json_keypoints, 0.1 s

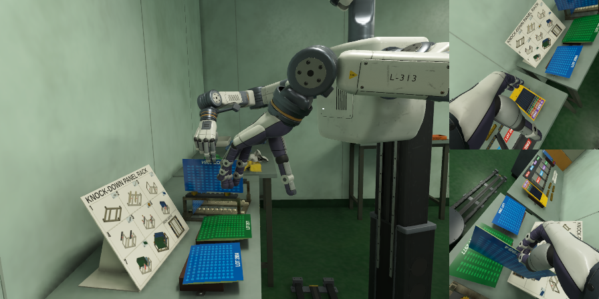R 441 -287 1116, -5 -10 -99, 40 91 -11, 0, tips 15 40 123, 23 52 125, 5 52 125, -10 43 56, -22 41 51. L 476 294 1174, 0 -1 -100, -64 77 -1, 96, tips 15 12 123, 21 -106 124, 4 -106 125, -13 -107 122, -28 -104 102. Base. Camera 678 834 1336, -24 -96 -16, -97 25 -5
{"right": {"points": [446.2, -275.1, 1235.1, 436.8, -296.5, 1117.0, 444.7, -278.3, 1114.7], "thumb": [14.9, 40.2, 123.5], "index": [23.2, 51.5, 125.4], "middle": [5.5, 51.6, 124.7], "ring": [-10.1, 43.1, 56.0], "little": [-21.6, 41.4, 51.2]}, "left": {"points": [476.2, 294.7, 1294.3, 439.3, 338.5, 1174.0, 513.5, 249.4, 1174.7], "thumb": [15.1, 12.0, 123.1], "index": [21.1, -105.7, 124.2], "middle": [4.0, -106.2, 125.3], "ring": [-12.5, -106.9, 121.5], "little": [-28.1, -104.4, 102.2]}, "base": [0.0, 0.0, 0.000]}

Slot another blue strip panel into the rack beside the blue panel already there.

{"right": {"points": [437.1, -344.6, 1238.5, 423.8, -358.1, 1119.6, 437.7, -343.9, 1118.1], "thumb": [17.3, 58.9, 115.7], "index": [21.0, 42.0, 121.5], "middle": [5.2, 42.9, 120.2], "ring": [-10.3, 43.4, 55.7], "little": [-21.1, 40.8, 51.7]}, "left": {"points": [476.5, 294.8, 1294.1, 439.4, 338.7, 1173.9, 513.7, 249.6, 1174.4]}}
